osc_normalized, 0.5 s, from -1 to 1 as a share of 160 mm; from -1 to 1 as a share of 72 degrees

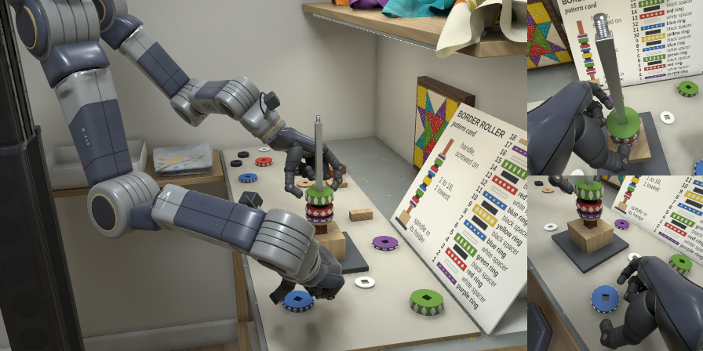R 419 -359 50, -24 41 -88, 87 50 0, 39, tips 15 10 115, 15 84 116, 6 44 74, -10 41 66, -21 39 59. L 496 -178 146, 9 -44 -89, -97 -22 1, 38, tips 15 -10 116, 15 -84 116, 7 -43 72, -10 -41 62, -22 -40 56. Base. Camera 290 -1111 544, 10 93 -35, 99 -13 -5

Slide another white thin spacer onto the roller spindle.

[0.000, 0.002, 0.001, 0.000, 0.000, 0.000, 0.18, 0.000, 0.000, 0.000, 0.000, 0.000, 0.000, 0.000, 0.000, 0.000, 0.000, 0.000, 0.000, 0.000, 0.000, 0.000, -0.217, 0.436, -0.270, -0.002, -0.007, -0.018, 0.17, 0.000, 0.000, 0.000, 0.000, 0.000, 0.000, 0.000, 0.000, 0.000, 0.001, 0.006, 0.019, 0.004, -0.002, 0.019, 0.000, 0.000, 0.000]
